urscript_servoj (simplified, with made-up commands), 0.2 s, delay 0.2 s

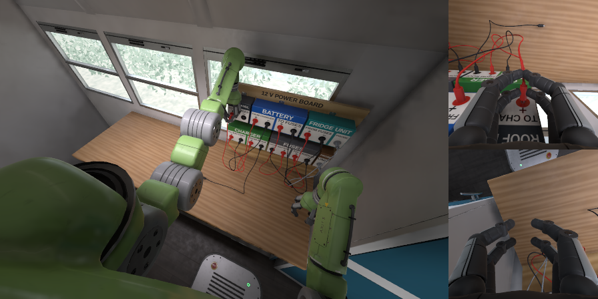R joints -4 -36 78 75 108 161 35, 414 -177 222, 1 0 -100, 24 97 0, 26, tips 19 -21 147, 18 21 147, -18 21 147, -18 -21 146. L joints 5 57 39 14 61 -149 -34, 669 251 377, -6 0 -100, 0 100 0, 0, tips 18 5 147, 18 -6 147, -18 -10 145, -18 12 145. Torso joints 773. Base. Camera 105 31 855, 59 26 -76, 40 -92 0
right: servoj([-0.0614, -0.6197, 1.3671, 1.3128, 1.8844, 2.8169, 0.6186])
right: rq_move(202)
right: set_thumb([0.019, -0.021, 0.147])
right: set_index([0.018, 0.021, 0.147])
right: set_middle([-0.018, 0.021, 0.147])
right: set_ring([-0.018, -0.021, 0.146])
left: servoj([0.0881, 0.9872, 0.6878, 0.2466, 1.0633, -2.6069, -0.5898])
left: rq_move(255)
left: set_thumb([0.018, 0.005, 0.147])
left: set_index([0.018, -0.006, 0.147])
left: set_middle([-0.018, -0.010, 0.145])
left: set_ring([-0.018, 0.012, 0.145])
set_torso([0.773])
set_base([0.000, 0.000, 0.0000])

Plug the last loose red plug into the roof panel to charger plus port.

right: servoj([-0.0611, -0.6063, 1.3619, 1.3013, 1.8855, 2.8159, 0.6194])
left: servoj([0.0891, 0.9665, 0.6489, 0.3390, 1.0179, -2.5392, -0.6365])
left: set_thumb([0.019, -0.036, 0.112])
left: set_index([0.018, 0.047, 0.092])
left: set_middle([-0.018, 0.040, 0.098])
left: set_ring([-0.018, -0.040, 0.099])
set_base([0.000, 0.000, -0.0001])
